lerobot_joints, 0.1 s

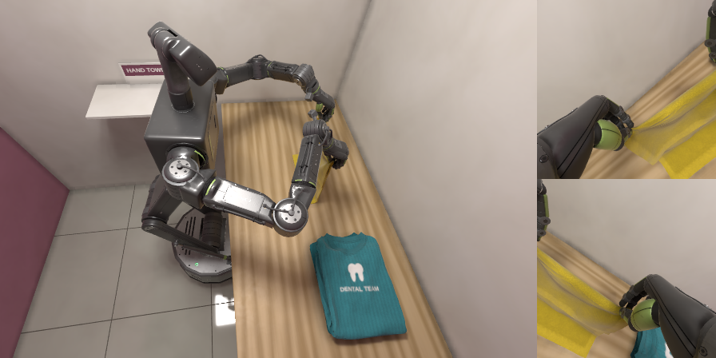R joints 87 24 -78 100 53 -83 69, 546 -22 279, 5 6 -100, 99 10 6, 0, tips 16 44 122, 22 59 126, 5 56 125, -13 50 122, -27 51 110. L joints 70 49 -54 109 54 -84 48, 542 204 279, 6 -6 -100, -100 6 -7, 0, tips 14 -47 121, 22 -58 126, 2 -55 125, -12 -50 121, -28 -52 109. Torso joints 462. Base. Camera 233 -625 1020, 7 56 -82, 100 -2 7
{"right_j1.pos": 87.4, "right_j2.pos": 24.4, "right_j3.pos": -77.8, "right_j4.pos": 99.9, "right_j5.pos": 53.1, "right_j6.pos": -83.3, "right_j7.pos": 68.5, "right_grip.pos": 0, "right_thumb_x.pos": 15.8, "right_thumb_y.pos": 43.6, "right_thumb_z.pos": 122.1, "right_index_x.pos": 21.9, "right_index_y.pos": 58.5, "right_index_z.pos": 126.1, "right_middle_x.pos": 4.7, "right_middle_y.pos": 56.4, "right_middle_z.pos": 125.3, "right_ring_x.pos": -13.0, "right_ring_y.pos": 50.0, "right_ring_z.pos": 121.9, "right_little_x.pos": -27.4, "right_little_y.pos": 51.2, "right_little_z.pos": 109.5, "left_j1.pos": 69.9, "left_j2.pos": 48.5, "left_j3.pos": -54.3, "left_j4.pos": 109.3, "left_j5.pos": 53.9, "left_j6.pos": -84.0, "left_j7.pos": 48.3, "left_grip.pos": 0, "left_thumb_x.pos": 14.5, "left_thumb_y.pos": -47.3, "left_thumb_z.pos": 121.3, "left_index_x.pos": 22.0, "left_index_y.pos": -57.9, "left_index_z.pos": 125.5, "left_middle_x.pos": 2.4, "left_middle_y.pos": -54.7, "left_middle_z.pos": 124.7, "left_ring_x.pos": -12.3, "left_ring_y.pos": -50.4, "left_ring_z.pos": 121.3, "left_little_x.pos": -28.1, "left_little_y.pos": -52.5, "left_little_z.pos": 109.1, "t1.pos": 461.5, "forward.pos": 0.0, "left.pos": 0.0, "turn_left.pos": 0.0}

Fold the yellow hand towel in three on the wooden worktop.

{"right_j1.pos": 86.9, "right_j2.pos": 24.0, "right_j3.pos": -79.3, "right_j4.pos": 97.1, "right_j5.pos": 52.1, "right_j6.pos": -80.6, "right_j7.pos": 67.6, "right_grip.pos": 0, "right_thumb_x.pos": 20.6, "right_thumb_y.pos": 78.5, "right_thumb_z.pos": 100.1, "right_index_x.pos": 19.2, "right_index_y.pos": 32.6, "right_index_z.pos": 113.8, "right_middle_x.pos": 4.9, "right_middle_y.pos": 43.3, "right_middle_z.pos": 118.7, "right_ring_x.pos": -12.9, "right_ring_y.pos": 50.4, "right_ring_z.pos": 121.7, "right_little_x.pos": -27.4, "right_little_y.pos": 51.2, "right_little_z.pos": 109.5, "left_j1.pos": 68.9, "left_j2.pos": 47.5, "left_j3.pos": -55.2, "left_j4.pos": 106.9, "left_j5.pos": 52.0, "left_j6.pos": -81.5, "left_j7.pos": 47.4, "left_grip.pos": 0, "left_thumb_x.pos": 20.6, "left_thumb_y.pos": -78.4, "left_thumb_z.pos": 100.9, "left_index_x.pos": 19.6, "left_index_y.pos": -33.7, "left_index_z.pos": 114.0, "left_middle_x.pos": 4.4, "left_middle_y.pos": -43.6, "left_middle_z.pos": 119.2, "left_ring_x.pos": -12.2, "left_ring_y.pos": -50.9, "left_ring_z.pos": 121.3, "left_little_x.pos": -28.0, "left_little_y.pos": -52.4, "left_little_z.pos": 109.1, "t1.pos": 460.9, "forward.pos": -0.1, "left.pos": 0.0, "turn_left.pos": 0.0}
